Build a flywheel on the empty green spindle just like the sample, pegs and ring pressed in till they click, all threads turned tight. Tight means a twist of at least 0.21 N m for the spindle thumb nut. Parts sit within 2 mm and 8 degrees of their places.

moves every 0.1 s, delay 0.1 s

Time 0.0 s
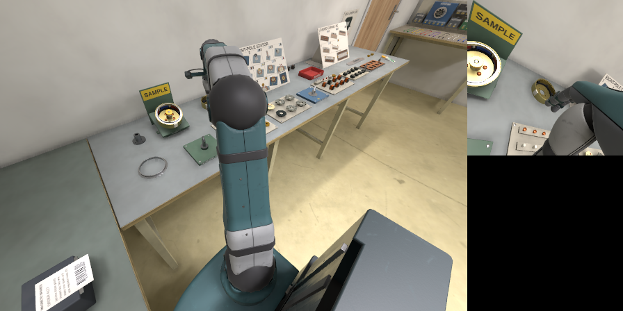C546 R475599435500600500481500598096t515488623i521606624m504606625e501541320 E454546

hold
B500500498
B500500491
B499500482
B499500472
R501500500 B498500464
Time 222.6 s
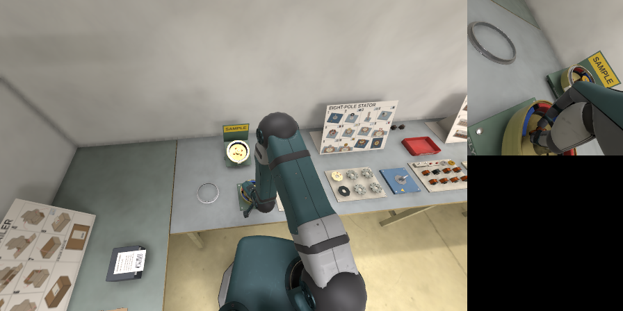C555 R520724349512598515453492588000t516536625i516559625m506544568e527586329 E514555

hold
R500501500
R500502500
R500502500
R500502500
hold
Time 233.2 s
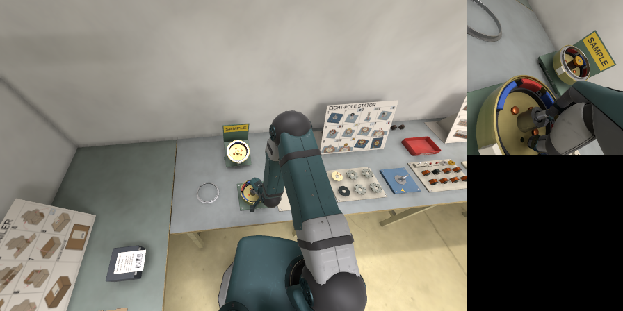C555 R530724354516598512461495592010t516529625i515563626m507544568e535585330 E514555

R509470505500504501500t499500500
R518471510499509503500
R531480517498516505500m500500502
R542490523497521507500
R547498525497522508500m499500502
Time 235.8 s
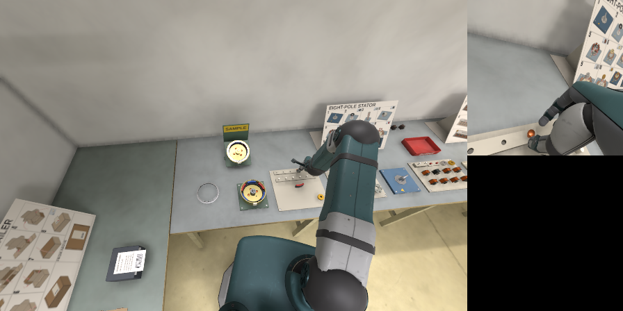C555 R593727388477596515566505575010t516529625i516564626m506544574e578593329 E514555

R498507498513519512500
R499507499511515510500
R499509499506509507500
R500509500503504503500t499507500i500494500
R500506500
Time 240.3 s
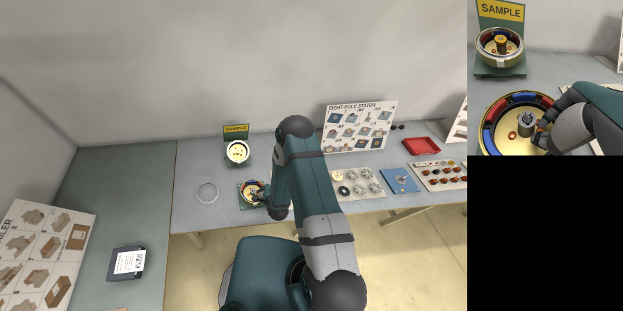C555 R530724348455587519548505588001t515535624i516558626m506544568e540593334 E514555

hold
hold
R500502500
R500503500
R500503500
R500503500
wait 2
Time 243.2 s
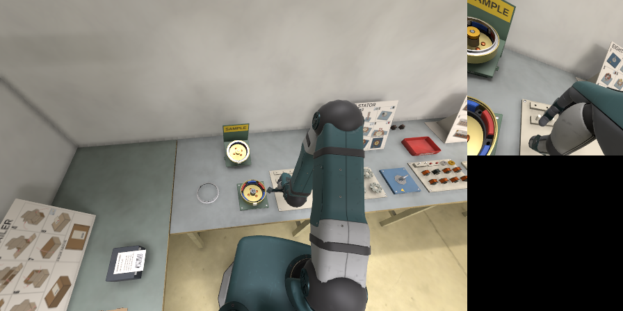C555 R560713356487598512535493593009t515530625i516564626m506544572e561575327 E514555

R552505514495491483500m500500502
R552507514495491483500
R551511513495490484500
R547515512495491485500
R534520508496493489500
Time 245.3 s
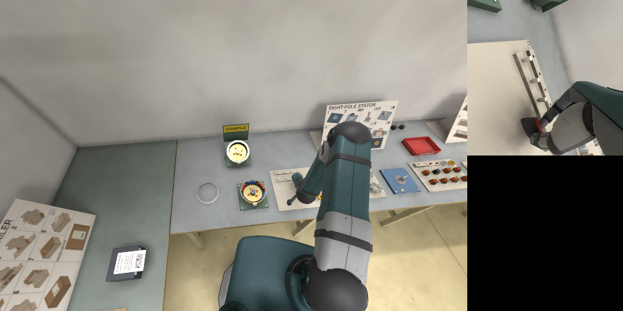C555 R589730364545588514479495598000t515536625i516559626m506544574e575595330 E514555

Rt500501500
Rt500505498i500495498
R500500500t501509496i501492496m500500497
R500500500500501501500t501510496
R501499501499505506500t501510497i502491497m500500497
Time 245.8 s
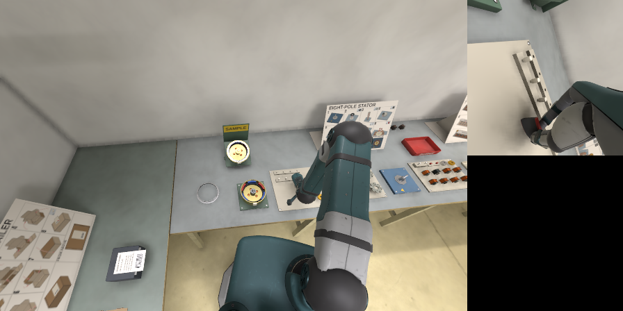C555 R589730364545588514479496598000t515537625i516556625m506544573e575595330 E514555

R502498501498511511500m500500497
R503498501498516515500m500500497
R503499501499519518500i501491497m500500497
R503499501501523519500
R504499501503526520500m500500497
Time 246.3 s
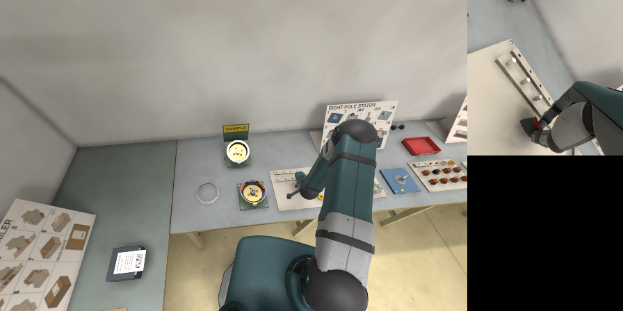C555 R590730364524597503505496600000t515538625i517556626m506544568e577591329 E514555

R504500499505527521500
R504500498506527520500
R503501498508525518500m500500497
R503501498509522515500
R503501497508519512500
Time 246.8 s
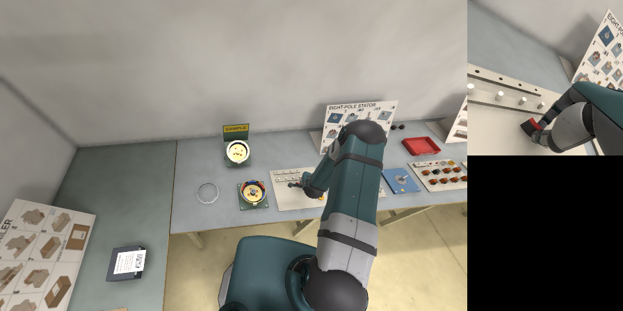C555 R590730364492599511552495585000t515538624i516556626m507544565e581592328 E514555

R502500498507514509500m500501499
R500500500502503502500
R499500501496492495500
R499500502493486491500
R499500502494486491500
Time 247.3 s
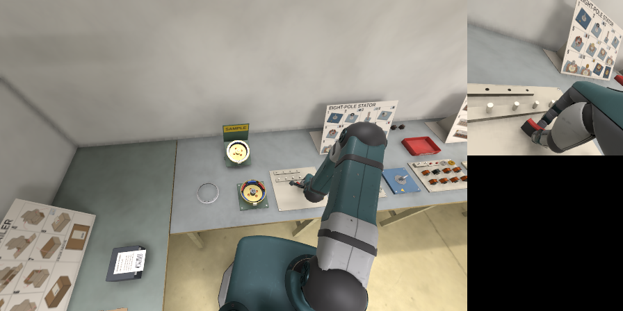C555 R590730364488598514559495581000t515538624i516556626m507545563e581592327 E514555

R499499501496491494500
hold
hold
hold
R499487500
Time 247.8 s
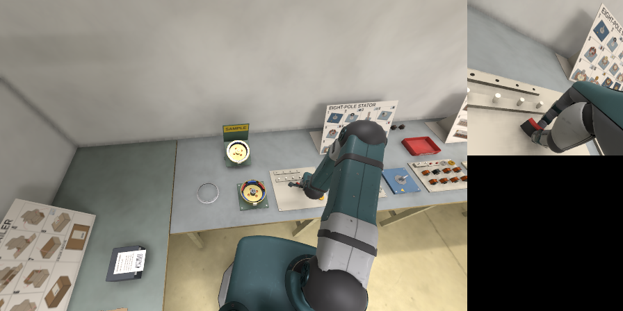C555 R590730364494599509549496587000t515538625i516556626m507545563e580591327 E514555

R496474498500499500500
R482470493500496499500
R467474488500492499500
R457480485499489499500
R452485483499488499500
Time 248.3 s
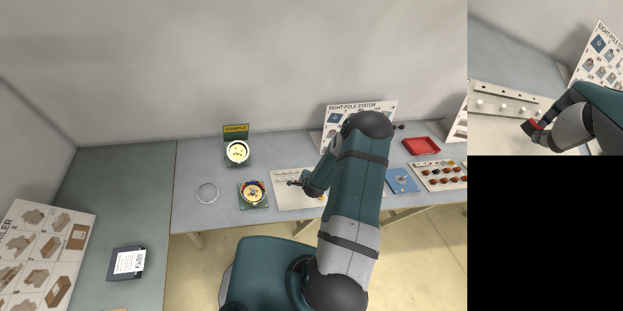C555 R581718361494599508542495591000t515538625i516556626m507545563e573578325 E514555

R450489481499487499500
R449491481500486499500t503509497
R448492481500485499500
R447493482500484499500
R447494482500483499500
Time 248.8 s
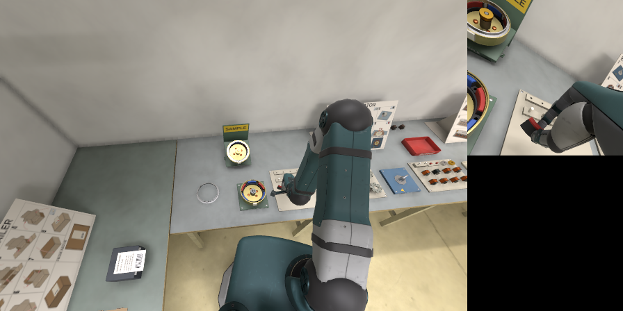C555 R556712350495600506518495598000t516538624i516556626m507545563e555573326 E514555

R447495481500483499500
R447498481499482499500
R450501482500482499500
R462509486500487499500
R476516491500492500500
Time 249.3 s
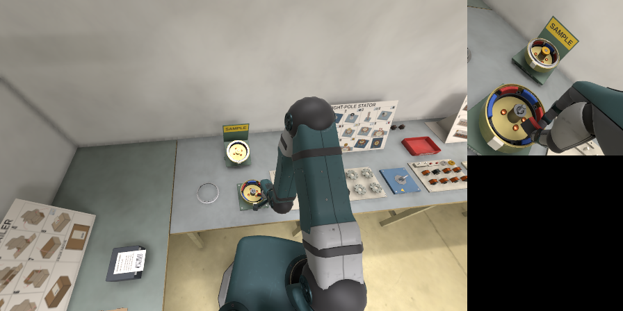C555 R531711341497600505487495599000t516538624i516556626m507545563e536574326 E514555

R488518495
R495515496
R498509495
R499504495500500500500
R500501496
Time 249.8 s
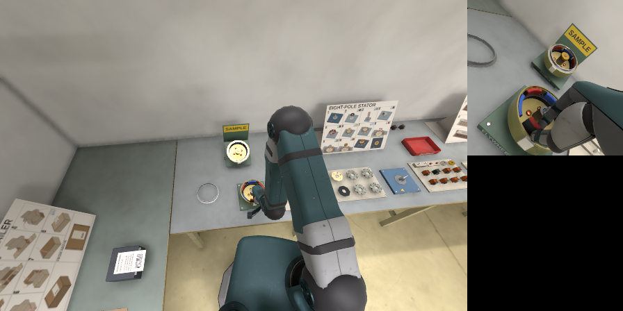C555 R526718338496600504482495598000t516538624i516556626m507545563e533582329 E514555

hold
R500500500500500500500t499509497
R500500500
hold
hold
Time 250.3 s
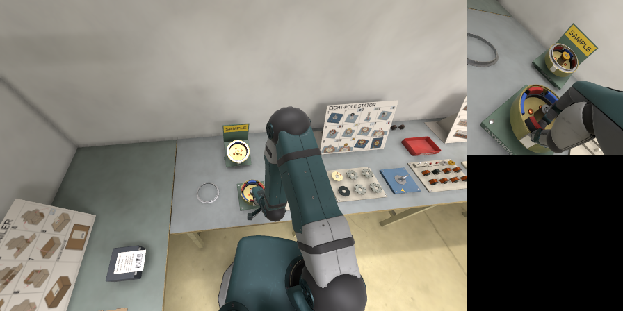C555 R526718337496600505482495598000t516538624i516556626m507545563e532582329 E514555

R500501500501499499500
R500501500501498499500
R500501500501498499500
hold
hold
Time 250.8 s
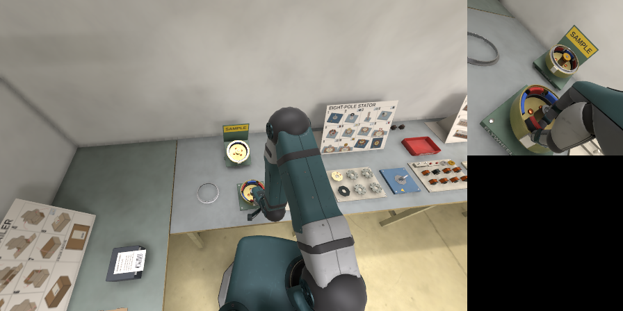C555 R526719338498600506480494598000t516538624i516556626m507545563e532582329 E514555

R501500501
hold
R501500500
hold
hold
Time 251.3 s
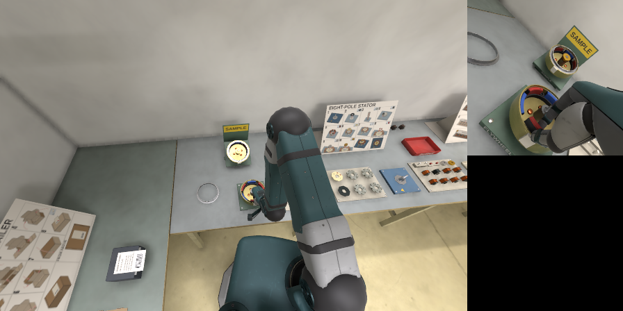C555 R527718338498600506480494598000t516538624i516556626m507545563e533582329 E514555

Rt500507498i501493498
R500500500500500500500t500502499i500498499
Rt500499500i500501500
Rt500497500i500503500
Rt500495500i500505500
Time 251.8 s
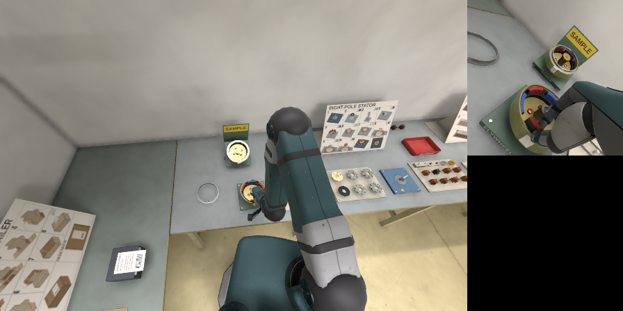C555 R527718338498600506480494598000t516537624i516558626m507545563e532582329 E514555

hold
Rm500500502
Rm500498506
Rm500499505
Ri500499500m500499507
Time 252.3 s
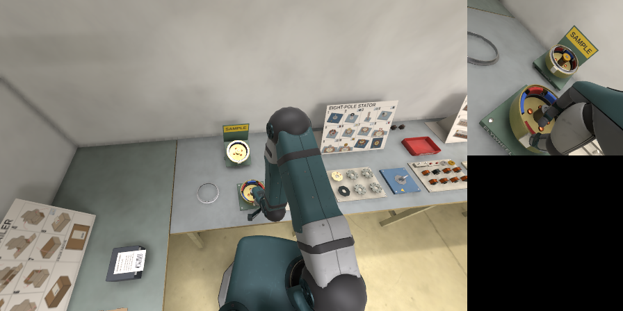C555 R527718338498600506480494598006t516532624i516562626m507544567e532582329 E514555

Rt499500500
Rm500500505
hold
hold
R500490500
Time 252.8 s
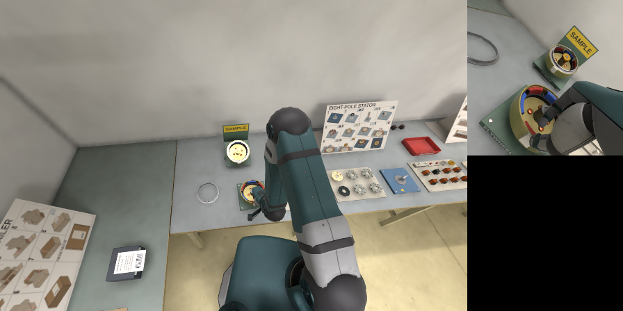C555 R527718338498600506480494598005t515532624i516561626m507543574e532582329 E514555

R500479500
R500476500
R501480500
R500488500
R500495500
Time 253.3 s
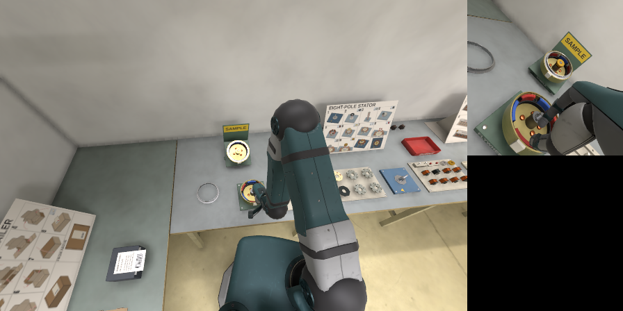C555 R527709338498600506480494598005t515532624i516561626m507543574e534571324 E514555

hold
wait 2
Rt500499500i499502500
Rt500490502i498513502
Rt500474502i499529501
Rt500463500i499538499
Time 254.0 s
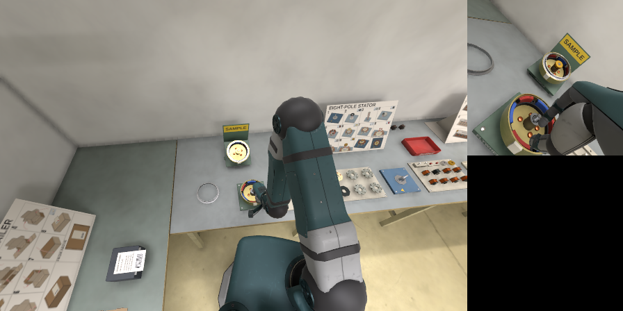C555 R527709338498600506480494598014t515527626i515569627m507544574e534571323 E514555

Rt501465497i501531496
hold
Rt500490497
hold
hold
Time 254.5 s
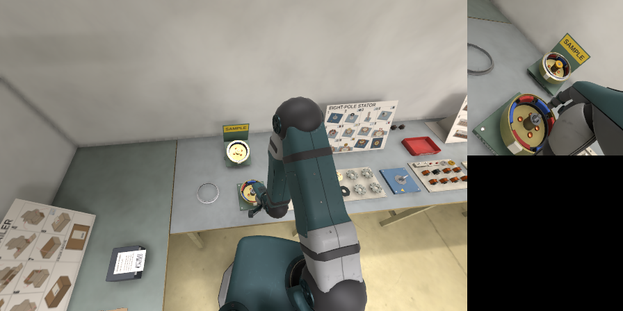C555 R527709338498600506480494598071t515488623i515605624m507544574e534571323 E514555

hold
R506501506500502500500t500515502i500484501
R513502512500505500500t500517499i500482498
R517503515499506500500t500516497i500485495
R518504516499506500500t500511491i501487483
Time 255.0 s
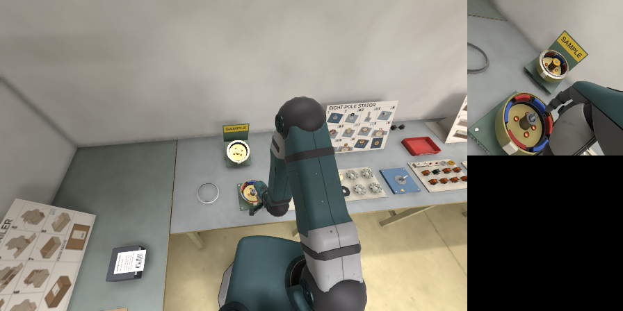C555 R530709341498600506485494599049t515502624i515589624m507544574e538571324 E514555

R519505518499506500500t501512484i501489485
R521507519499506499500t501511486i501490489
R522508520499506499500t501511491i501490497
R523509520499506500500t500510497i501488500
R523509520499506500500t501512499i501489500
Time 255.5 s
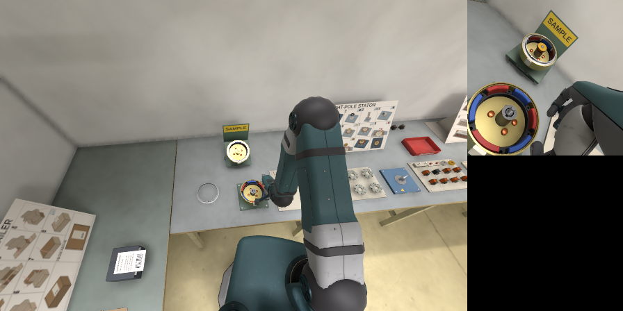C555 R540713351499600504496496600023t517519607i517571607m507544574e546574326 E514555

R523509520499506500500i501495500
R522509520500506500500i500497500
R522510520500505500500t500504500i500499500
R522510520499505499500t499495499i500497499
R522510520499505500500t500499500i500499500
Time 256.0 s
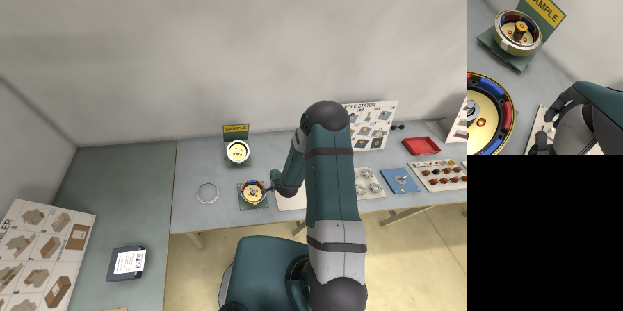C555 R551718361499600502506498600008t517531607i518563608m507544574e554578329 E514555

R522511519499505500500i500499500
R522512518499504500500t501503499i501497499m500500498
R519512516500503499500t500499500i500500499m499500500
R516512514500503500500t500502499i500498499m500500499
R511512510t500501501i499502501m500500501
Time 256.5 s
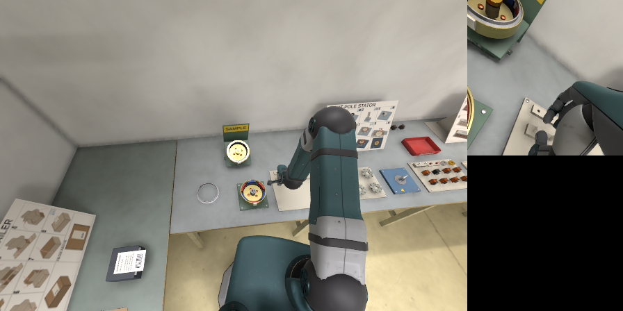C555 R561724371500600500514500599008t517529606i518561607m506543573e560585331 E514555

R508512506500501500500m500500501
R505509503
R503506502
R502503501500500500500
hold
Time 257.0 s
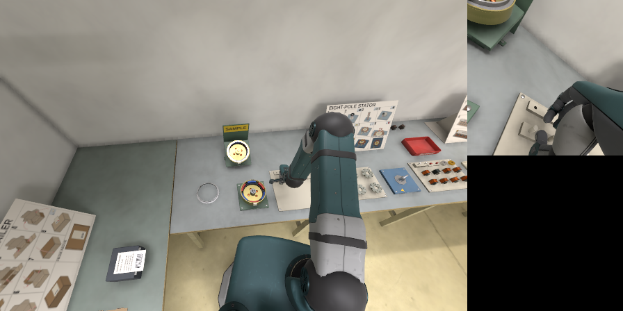C555 R564729373500600500515500599007t517531607i518562608m506543574e562589332 E514555

hold
hold
R498504501
R497508503
R497510502500499500500
R498509500
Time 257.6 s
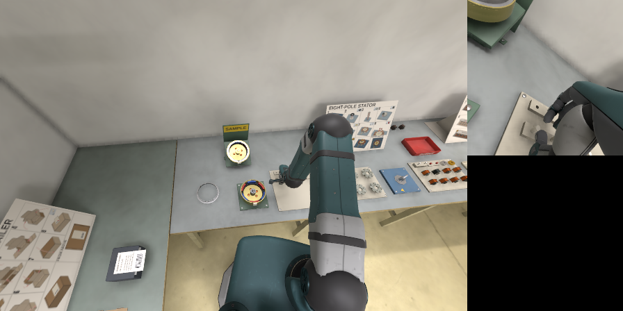C555 R564731374500600500515500599007t517531607i518562608m506543574e561592333 E514555

hold
R500501500
hold
Rt500505500i500495500
hold
Ri501495500
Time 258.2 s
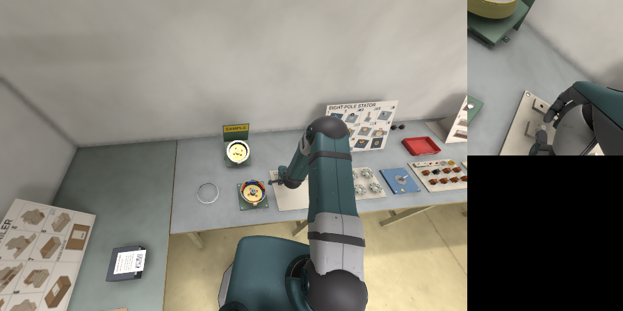C555 R563733374500600500515500599004t517533607i518560608m506543574e561593333 E514555

Rt500502500i501495500
Ri501495500
Rt500497500i500495500
Rt500499499i500499499
Rt501501498m500500497
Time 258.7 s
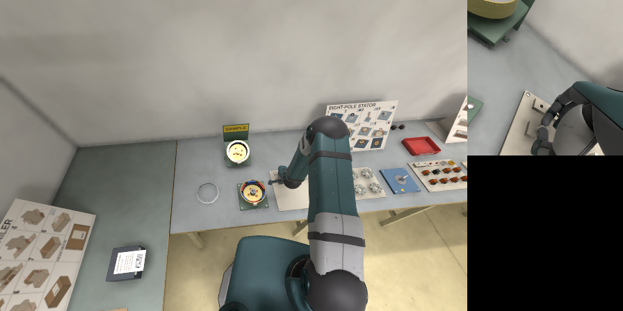C555 R563733374500600500515500599000t517534607i519554608m506543574e561593333 E514555

Rt500504498i500499499
Rm500500497
Rm500500497
hold
Rm500500498
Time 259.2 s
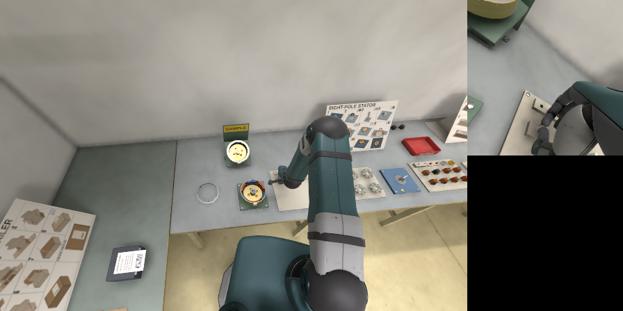C555 R563733374500600500515500599000t517535606i519554608m506544570e561593333 E514555

R500498500
R500492500
R498483500
R495472499500499500500
R484469496500496500500
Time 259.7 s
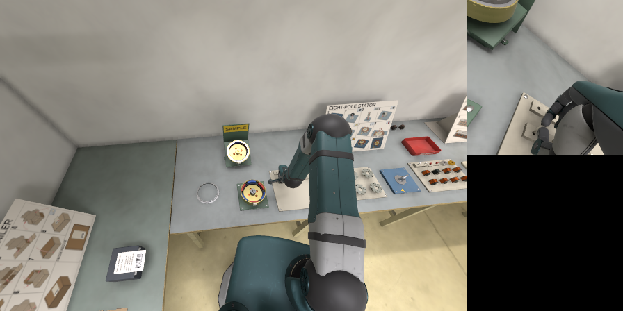C555 R563728374500600500514500599000t517536606i519554608m506544569e560587331 E514555

R468471493500493500500
R455476490500490500500
R450482489500488500500
R447486489499487500500t501502500i501497499
R446489489499487500500
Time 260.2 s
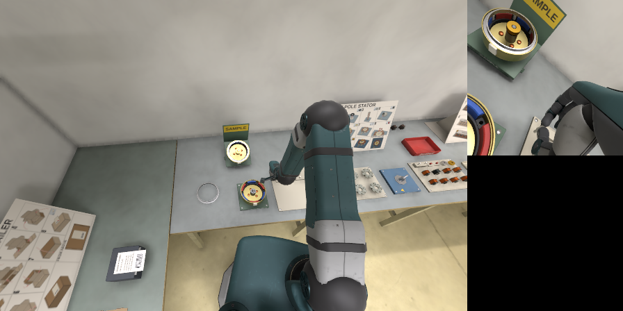C555 R544715370500600501498499600000t517536606i519554608m506544569e546575327 E514555

R445493488500487501500
R445498488500487501500
R456506490500490501500
R474514494500494500500
R488515497
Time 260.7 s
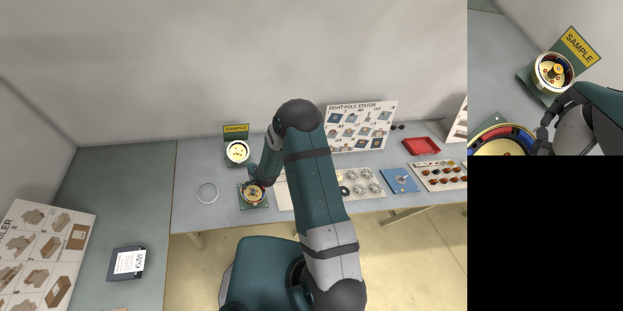C555 R520714364500600500477500597000t518535607i519554608m506544569e532575326 E514555

R495508499
R498503499500500500500
hold
hold
hold
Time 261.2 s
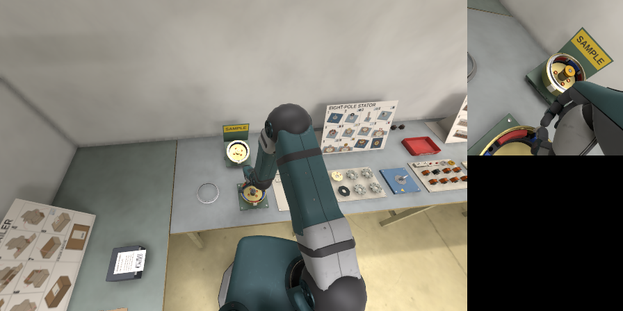C555 R518718364500600500476500597000t518535607i519554608m506544569e531578326 E514555

R499500500495500499500
R499501501491499497500
R499502502490498496500
R500503501490498497500
R500505500493499498500
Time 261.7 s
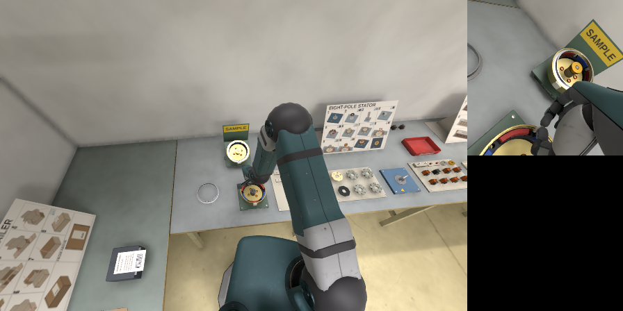C555 R517719364505599487474514596000t518535607i519554608m506544569e531576326 E514555

R500507500
R500506500
hold
hold
hold
R501501500
